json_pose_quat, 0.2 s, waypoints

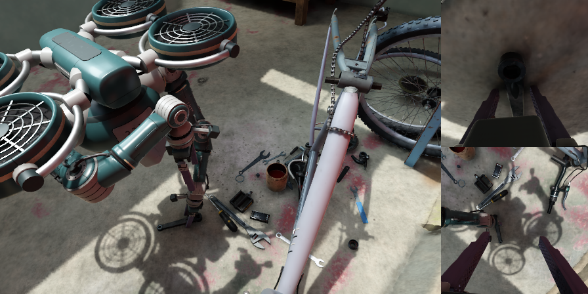R 292 38 484, 0 1 -100, 67 -74 -1, 80. L 125 32 16, -20 -31 -93, 84 -55 0, 50. Camera 729 -195 1095, -53 42 -73, 71 70 -12
{"right": {"position": [0.292, 0.038, 0.484], "rotation": [0.005, -0.933, -0.360, -0.003], "gripper": 0.080}, "left": {"position": [0.125, 0.032, 0.016], "rotation": [0.091, 0.864, 0.466, -0.168], "gripper": 0.050}}

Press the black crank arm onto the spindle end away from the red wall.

{"left": {"position": [0.125, 0.033, 0.015], "rotation": [0.090, 0.866, 0.464, -0.166], "gripper": 0.010}}
